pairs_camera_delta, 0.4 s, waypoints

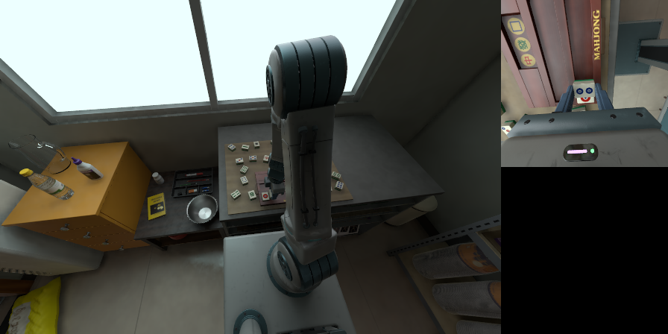R 102 116 759, -1 61 79, 14 78 -61, 39. Base. Camera 735, 0 -61 -79

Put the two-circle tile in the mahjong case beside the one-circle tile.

position x=+0 y=+9 z=+12 rotation rx=+0.0 ry=+0.3 rz=+0.4 grip=-10
